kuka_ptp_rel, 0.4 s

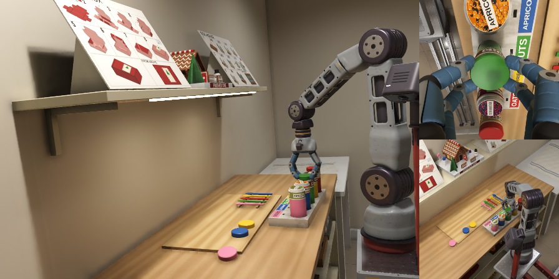R joints 32 -6 131 0 55 -29, 585 -174 139, 0 1 -100, 100 -6 0, 37, tips 20 -25 146, 18 28 146, -18 28 146, -18 -25 146. Torso joints 329. Base. Camera 376 1289 467, 37 -92 -11, -93 -37 -9

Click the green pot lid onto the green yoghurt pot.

PTP_REL {A1 -0.10, A2 1.63, A3 1.53, A4 0.00, A5 -3.12, A6 0.08}
GRIP(22.3)
